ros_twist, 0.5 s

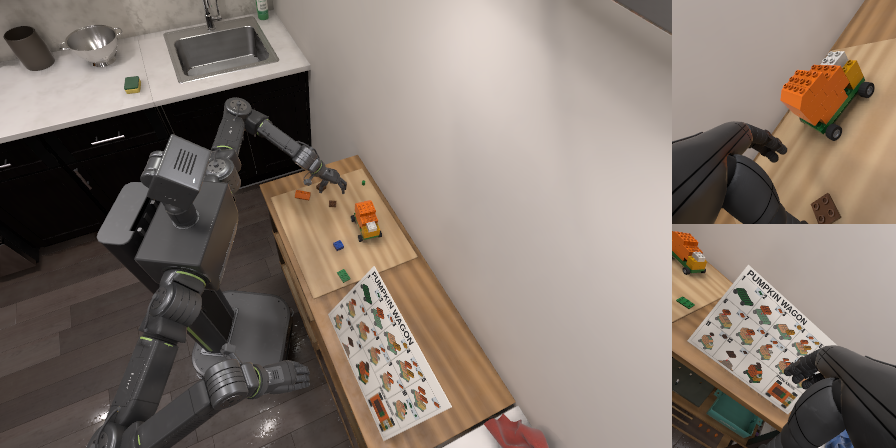R 360 -338 1152, 0 0 -100, 91 42 0, 81, tips 13 -10 103, 18 89 104, 3 90 105, -11 90 102, -24 88 86. L 399 405 939, 2 0 -100, -99 -13 -2, 76, tips 12 5 104, 20 -83 105, 5 -83 105, -8 -34 55, -18 -33 49. Base. Camera 480 -497 2068, -4 55 -83, 99 10 2

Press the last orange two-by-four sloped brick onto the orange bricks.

right_twist: {linear: {x: 0.000, y: 0.000, z: 0.000}, angular: {x: 0.00, y: 0.00, z: 0.00}}
right_gripper: {position: 0.081}
right_thumb: {thumb_x: 0.000, thumb_y: 0.000, thumb_z: 0.000}
right_index: {index_x: 0.000, index_y: 0.000, index_z: 0.000}
right_middle: {middle_x: 0.000, middle_y: 0.000, middle_z: 0.000}
right_ring: {ring_x: 0.000, ring_y: 0.000, ring_z: 0.000}
right_little: {little_x: 0.000, little_y: 0.000, little_z: 0.000}
left_twist: {linear: {x: -0.186, y: 0.062, z: -0.084}, angular: {x: 0.00, y: 0.01, z: -0.34}}
left_gripper: {position: 0.076}
left_thumb: {thumb_x: 0.000, thumb_y: 0.000, thumb_z: 0.000}
left_index: {index_x: 0.000, index_y: 0.000, index_z: 0.000}
left_middle: {middle_x: 0.000, middle_y: 0.000, middle_z: 0.000}
left_ring: {ring_x: 0.000, ring_y: 0.000, ring_z: 0.000}
left_little: {little_x: 0.000, little_y: 0.000, little_z: 0.000}
cmd_vel: {linear: {x: 0.000, y: 0.000}, angular: {z: 0.000}}
